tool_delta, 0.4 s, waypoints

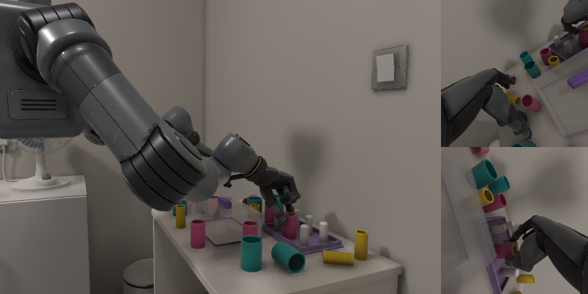R 173 255 829, 44 86 -24, 64 -11 76, 17, tips 16 22 124, 25 66 125, 6 45 64, -14 43 56. L -29 222 1020, 0 100 0, -87 0 -49, 96, tips 17 13 122, 29 -106 124, 6 -107 125, -18 -107 121. Camera 319, 0 10 99, 100 -1 0

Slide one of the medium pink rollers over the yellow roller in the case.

R500499500500500500485t502511498i499491498m500500500r500500500 L500500500
